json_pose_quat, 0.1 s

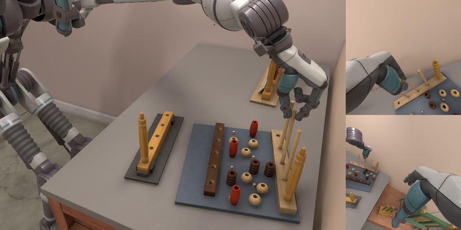R 644 -391 512, 0 0 -100, 100 0 0, 119, tips 21 -14 152, 30 130 154, 6 130 155. L 994 13 205, 0 -2 -100, -97 -22 1, 0, tips 21 -43 153, 25 -68 155, 9 -54 90. Base. Camera 1012 -674 627, -38 73 -57, 89 46 0
{"right": {"position": [0.644, -0.391, 0.512], "rotation": [0.001, 0.707, 0.707, -0.002], "gripper": 0.119, "thumb": [0.021, -0.014, 0.152], "index": [0.030, 0.130, 0.154], "middle": [0.006, 0.130, 0.155]}, "left": {"position": [0.994, 0.013, 0.205], "rotation": [0.008, 0.782, -0.623, 0.006], "gripper": 0.000, "thumb": [0.021, -0.043, 0.153], "index": [0.025, -0.068, 0.155], "middle": [0.009, -0.054, 0.090]}, "base": [0.000, 0.000, 0.000]}

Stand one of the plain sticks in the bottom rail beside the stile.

{"left": {"position": [0.984, 0.010, 0.235], "thumb": [0.022, -0.052, 0.150], "index": [0.025, -0.062, 0.152], "middle": [0.009, -0.054, 0.086]}}
